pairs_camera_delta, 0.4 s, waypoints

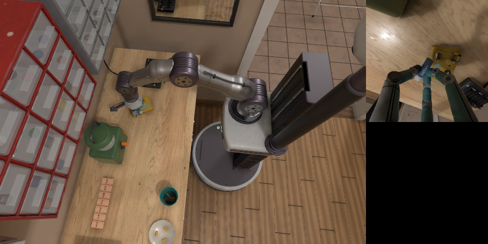R -207 -55 1008, -1 37 93, 1 -93 37, 4, tips 0 -18 123, 4 2 122, -4 2 122. Camera 996, 0 -37 -93

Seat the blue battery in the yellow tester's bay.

position x=-11 y=-16 z=+6 rotation rx=-0.3 ry=+11.9 rz=+30.6 grip=+36 thumb thumb_x=+0 thumb_y=+33 thumb_z=-23 index index_x=-31 index_y=-19 index_z=-38 middle middle_x=+31 middle_y=-19 middle_z=-39
